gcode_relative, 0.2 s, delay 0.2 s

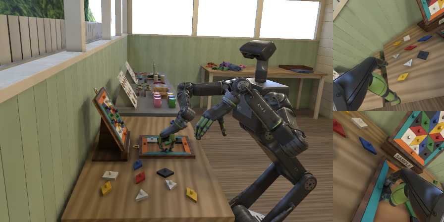R 525 -22 35, -1 -2 -100, 96 -28 0, 23, tips 15 27 124, 23 64 125, 6 66 125, -10 41 60, -21 39 55. L 453 379 259, 0 0 -100, -100 0 0, 96, tips 15 12 123, 21 -106 124, 4 -106 125, -13 -107 122, -28 -104 102. Base. Camera 915 1416 666, -25 -93 -27, -97 25 3

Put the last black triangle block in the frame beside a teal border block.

T1 G91 G1 X0.0 Y0.0 Z0.0 A0.0 B0.0 C0.0 S18.9
T1 M100 (thumb) -0.1 6.0 -0.5
T1 M100 (index) 0.0 -1.1 0.0
T1 M100 (middle) 0.0 -1.4 -0.5
T1 M100 (ring) 0.0 -0.8 1.1
T1 M100 (little) -0.5 -0.2 2.5
